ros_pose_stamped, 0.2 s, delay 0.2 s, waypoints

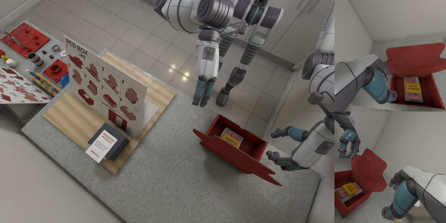R 677 -62 1090, 29 8 -95, 93 21 30, 72, tips 21 12 153, 30 105 155, 6 103 155. L 734 226 1064, -19 -29 -94, -92 -27 27, 42, tips 22 -27 153, 30 -89 154, 6 -89 154. Base. Camera 984 -33 1620, -32 -19 -93, -46 89 -2
right_pose: {position: {x: 0.6768, y: -0.0616, z: 1.0902}, orientation: {x: 0.616, y: 0.773, z: 0.123, w: 0.087}}
right_gripper: {position: 0.0715}
right_thumb: {thumb_x: 0.0211, thumb_y: 0.0123, thumb_z: 0.1531}
right_index: {index_x: 0.0301, index_y: 0.1050, index_z: 0.1549}
right_middle: {middle_x: 0.0057, middle_y: 0.1034, middle_z: 0.1545}
left_pose: {position: {x: 0.7340, y: 0.2261, z: 1.0639}, orientation: {x: 0.797, y: -0.578, z: 0.006, w: 0.175}}
left_gripper: {position: 0.0416}
left_thumb: {thumb_x: 0.0216, thumb_y: -0.0270, thumb_z: 0.1534}
left_index: {index_x: 0.0299, index_y: -0.0894, index_z: 0.1543}
left_middle: {middle_x: 0.0059, middle_y: -0.0887, middle_z: 0.1545}
base: {forward: 0.0000, left: 0.0000, turn_left: 0.000}

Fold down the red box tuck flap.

right_pose: {position: {x: 0.7294, y: 0.0107, z: 1.1302}, orientation: {x: 0.676, y: 0.726, z: 0.098, w: 0.081}}
right_gripper: {position: 0.0434}
right_thumb: {thumb_x: 0.0212, thumb_y: 0.0280, thumb_z: 0.1531}
right_index: {index_x: 0.0301, index_y: 0.0919, index_z: 0.1549}
right_middle: {middle_x: 0.0057, middle_y: 0.0912, middle_z: 0.1546}
left_pose: {position: {x: 0.8005, y: 0.2718, z: 1.0939}, orientation: {x: 0.721, y: -0.676, z: 0.055, w: 0.143}}
left_gripper: {position: 0.0404}
left_thumb: {thumb_x: 0.0216, thumb_y: -0.0270, thumb_z: 0.1524}
left_middle: {middle_x: 0.0059, middle_y: -0.0877, middle_z: 0.1545}
base: {forward: 0.0003, left: -0.0010, turn_left: 0.001}
